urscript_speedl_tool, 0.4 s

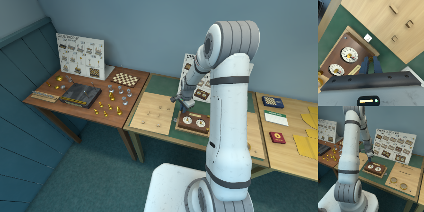R 152 698 511, 0 100 0, -53 1 85, 14. Base. Camera 764, 0 79 61, 100 0 0

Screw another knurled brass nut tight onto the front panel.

speedl(in_tool([0.000, 0.000, 0.000, 0.00, -0.01, 2.11]), a=5)
rq_move(234)
set_base([0.000, 0.000, 0.000])
